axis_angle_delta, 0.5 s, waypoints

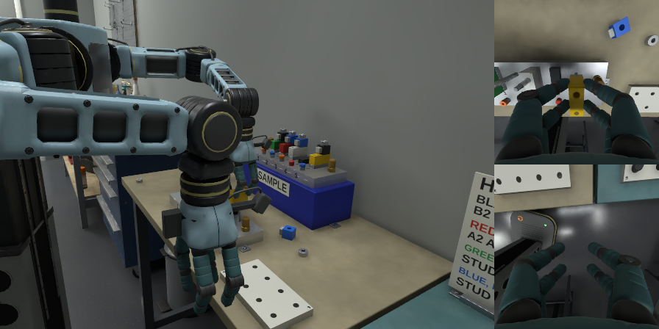R 296 -404 991, 0 0 -100, 27 -96 0, 32, tips 19 -24 131, 19 24 131, -19 24 131, -19 -24 131. L 415 -5 969, 0 0 -100, 33 -94 -1, 16, tips 19 16 130, 19 -17 130, -19 -16 130, -19 16 130. Base. Camera 264 -788 1288, 20 93 -30, 98 -21 2

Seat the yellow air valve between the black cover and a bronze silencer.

right position: 0.0 0.0 0.0; gripper: 3.1; thumb: 0.0 0.0 0.0; index: 0.0 0.0 0.0; middle: 0.0 0.0 0.0; ring: 0.0 0.0 0.0
left position: 0.0 -0.1 -4.6; rotation: -0.73 -0.59 0.34 0.1; gripper: 0.2; thumb: 0.0 -1.3 -0.5; index: 0.0 2.1 -0.9; middle: 0.0 1.9 -0.8; ring: 0.0 -1.9 -0.8
base: 0.0 0.0 0.0
